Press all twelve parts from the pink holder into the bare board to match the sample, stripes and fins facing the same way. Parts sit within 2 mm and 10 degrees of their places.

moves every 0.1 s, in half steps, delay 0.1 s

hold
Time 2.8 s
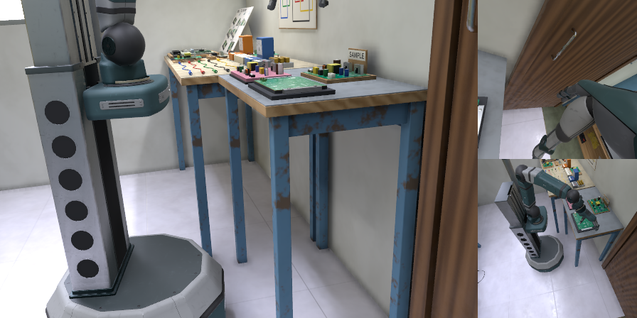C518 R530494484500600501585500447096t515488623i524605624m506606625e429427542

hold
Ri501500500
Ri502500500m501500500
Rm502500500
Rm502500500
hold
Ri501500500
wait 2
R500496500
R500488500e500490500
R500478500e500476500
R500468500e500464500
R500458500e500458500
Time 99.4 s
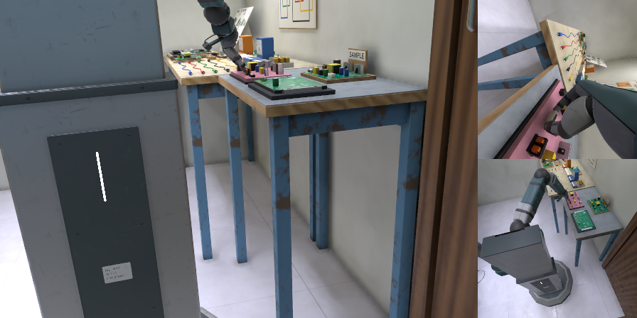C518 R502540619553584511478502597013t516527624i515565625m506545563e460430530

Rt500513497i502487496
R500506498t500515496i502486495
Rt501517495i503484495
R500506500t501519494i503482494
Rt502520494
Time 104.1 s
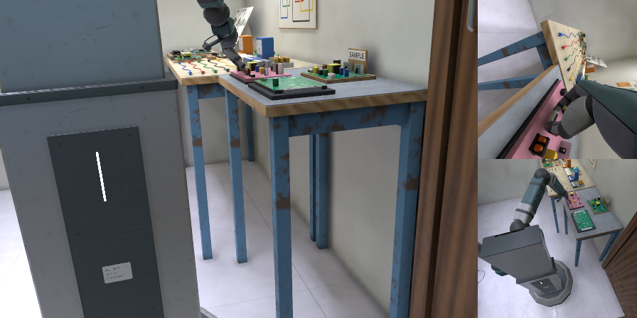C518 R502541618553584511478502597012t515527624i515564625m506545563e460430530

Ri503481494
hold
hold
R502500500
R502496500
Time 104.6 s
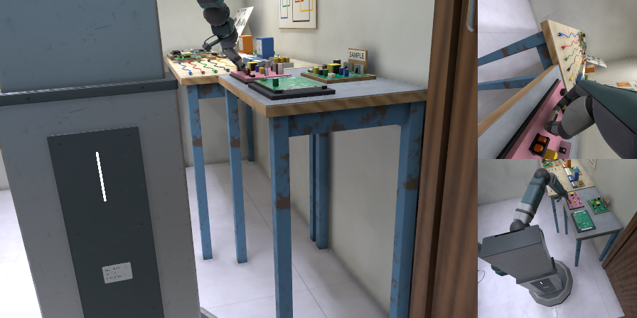C518 R502541618553584511478502597012t515527624i515565625m506545563e460430530

R500496500
R500496500t502513497i502487496
Rt502508499i501492498
hold
Rt501509498
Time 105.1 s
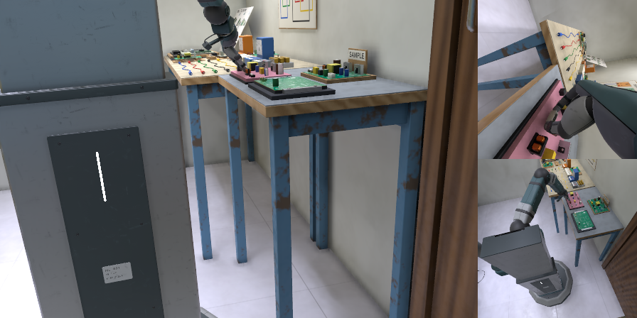C518 R502540618553584510478502597013t517526625i515565625m506545563e460429530

hold
hold
R500498502497502504500
R499498504494504507500
hold
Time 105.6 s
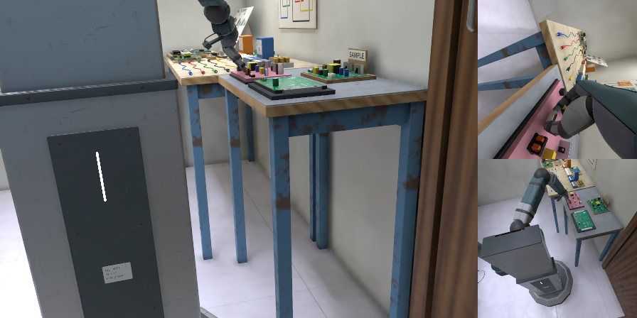C518 R502540619551586508479503598013t517527625i515565625m506545563e460429530

hold
R500502500
hold
hold
hold
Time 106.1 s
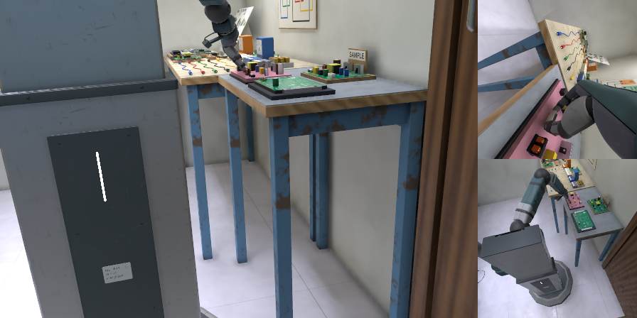C518 R502540619550586507479503598013t517527625i515565625m506545563e460430530

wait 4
R500502500
R500504500
R500504500t499509498
R500502500
R500502500
R500502500
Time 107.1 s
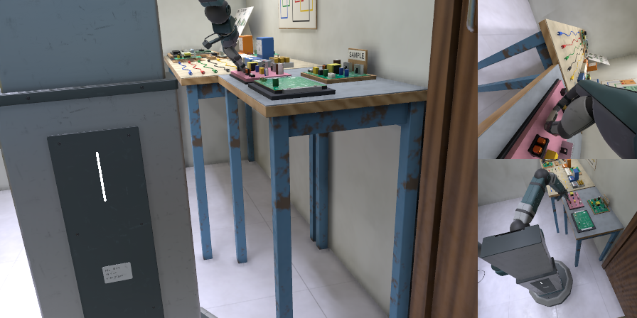C518 R502541619550586507479503598013t516527624i515565625m506545563e460430530

R500502500
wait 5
R500502500
hold
R500502500
R500504500t501509498
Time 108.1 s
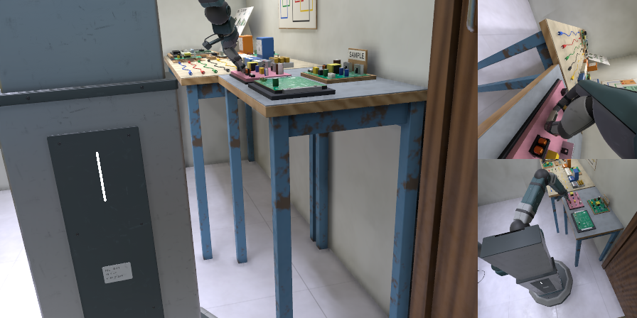C518 R501541619550586508479503598013t515527624i515565625m506545563e460431530

Rt501510497i501490497
Rt501512497i502488497
Rt501514496i502486496
Rt502516496i503485496
Rt501513497i502488497
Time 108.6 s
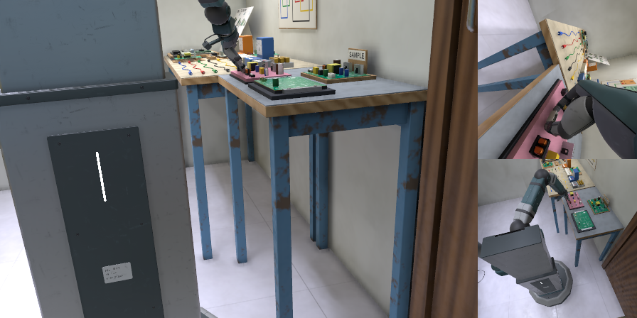C518 R501541619550586508479503598013t516527624i515565625m506545563e460431530

Rt500504499i500496499
Rt500499500i500501500
Rt500496500i500503500
Rt500496500i500505500
hold
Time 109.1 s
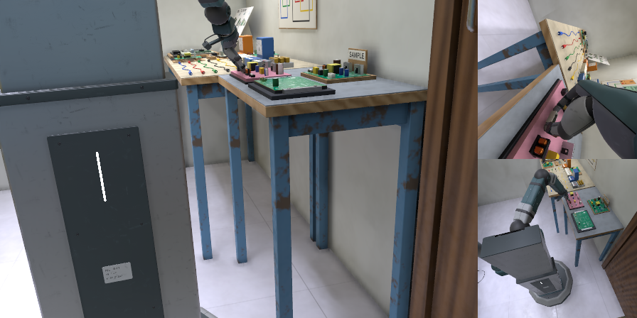C518 R501541619550586508479503598017t516524624i515565625m506545563e460431530

hold
Rt500501500i500504501
Rt500501500
Ri500504501
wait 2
Ri500504500
R500498500
R500492500
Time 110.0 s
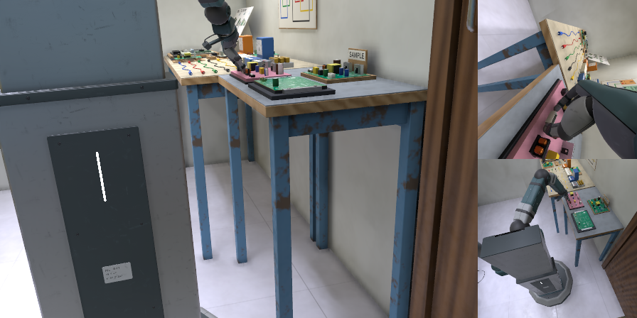C518 R501541619550586508479503598019t515523624i515569625m506545563e460431530

R502480502m500500501
R502468500i500499500m500499505
R500458500m500498507
R500456500m500498508
R500462500m500500506
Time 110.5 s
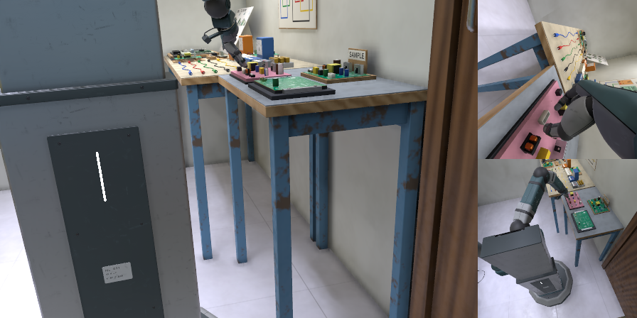C518 R502534619550586508479503598019t515523624i515571625m506543568e459425528

R500472500m500500502
R500484500m500500502
R500494500m500500502
hold
hold
